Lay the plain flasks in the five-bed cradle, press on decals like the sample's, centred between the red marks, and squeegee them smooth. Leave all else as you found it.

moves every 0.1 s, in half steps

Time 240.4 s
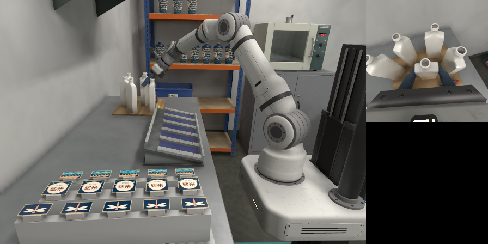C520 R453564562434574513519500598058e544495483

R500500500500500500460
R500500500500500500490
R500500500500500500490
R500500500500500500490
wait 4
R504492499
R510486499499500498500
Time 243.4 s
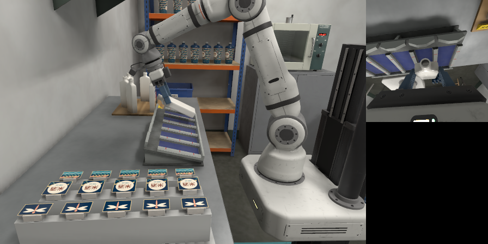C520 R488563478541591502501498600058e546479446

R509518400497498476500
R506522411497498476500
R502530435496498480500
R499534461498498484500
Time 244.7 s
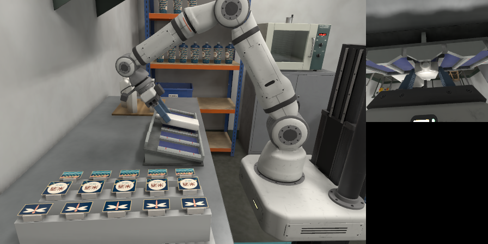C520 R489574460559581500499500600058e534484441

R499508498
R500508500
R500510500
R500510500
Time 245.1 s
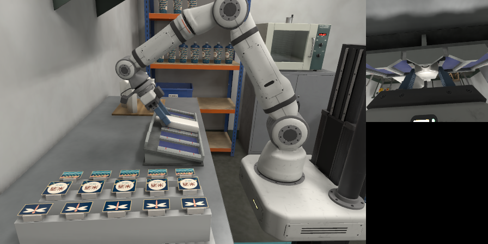C520 R488576460559581500499500600058e533485441

R500510500
R500508500
R500510500
R500508500
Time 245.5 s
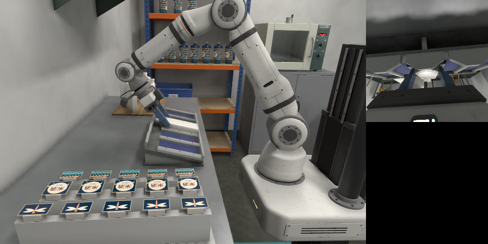C520 R488578460559581500499501600058e532485442

R500498500
hold
R502498499
hold
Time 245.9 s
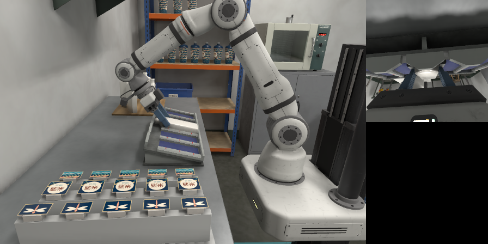C520 R488578460559581500499500600058e532485442

hold
hold
R502500499500500500510
R502500501500500500508
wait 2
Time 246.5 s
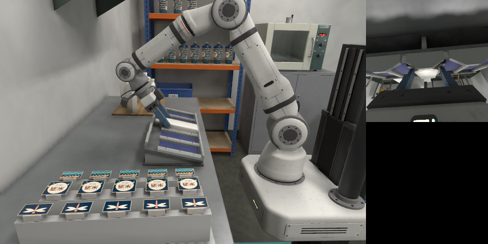C520 R488578460559581500499500600066e532485442

hold
R502492499
R504480499500500500503
R502466508499498502500
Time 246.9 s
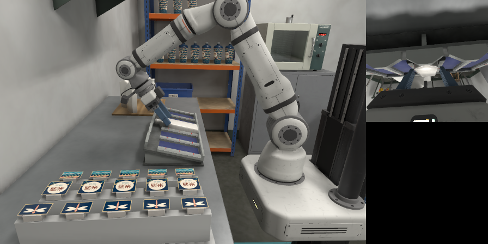C520 R489575460559581501499500600066e533485441

R497454520498496507500
R485446542494494516500
R474446563491488526500
R463448581489484534500
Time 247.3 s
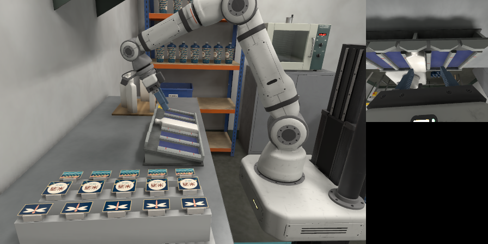C520 R485564471546589500491505600069e539482443

R455448590486482539500
R452448593486482539500
R450448595486482539500
R450454593487482541500
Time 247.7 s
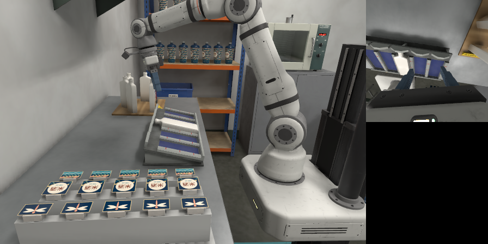C520 R475553491519598494476511596069e544481450

R451462591487482541500
R455476590488482539500
R454490588488484539500
R454502586488484539500
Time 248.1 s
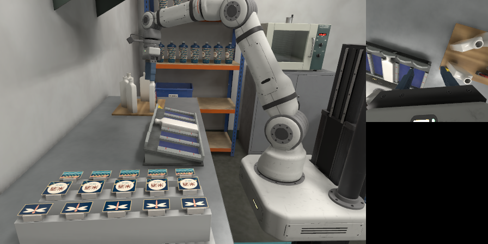C520 R465548510491598485461510591069e543484460

R455508583488484537500
R455510583488484537500
R457508583488484537500
R460506580488484537500
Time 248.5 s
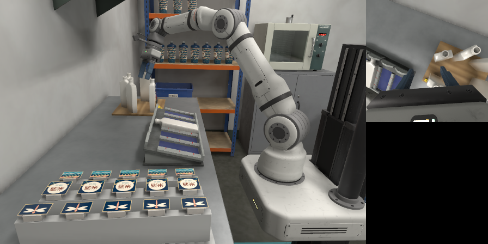C520 R455550528468591474447506585069e539493475

R463508573489486534500
R470506556493490527500
R479502537495492518500
R488500518496496509500
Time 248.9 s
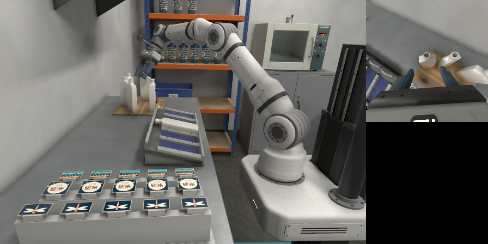C520 R450551538455583466440501580069e535504487

R496502507
hold
hold
R494510493502498499497
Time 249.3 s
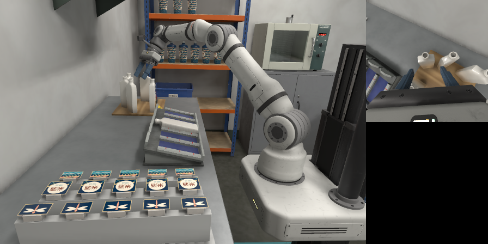C520 R449551539454582466440500580069e535505488

R484522486503494497500
R476536480505492495500
R471546477505492495500
R475544478
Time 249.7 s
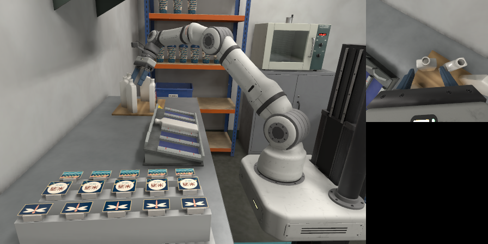C520 R444559535459585466436500577066e531507487

R481536483
R489524491
R495514495
hold
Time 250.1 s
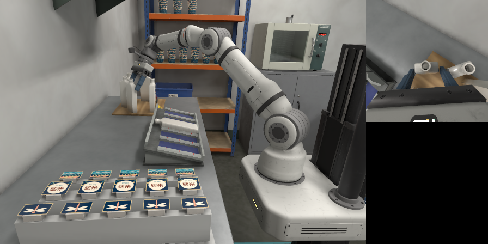C520 R442564533459585466436500577066e529508486

R499502498
R500500500500500500460
R500498500500500500460
R500498500500500500460
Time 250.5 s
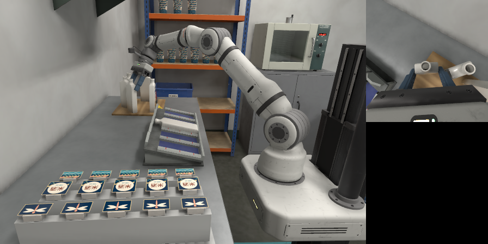C520 R442564533459585466436500577058e529508486

R500500500500500500460
R500500500500500500490
R500500500500500500490
R500500500500500500490
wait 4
R500490500
R501478498
R504456493501500498500
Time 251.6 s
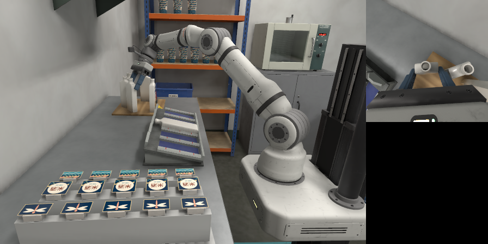C520 R442562533459585466436500577058e529508486

R506440486503502495500
R517438464506506486500
R527446442510510476500
R538456423512514468500
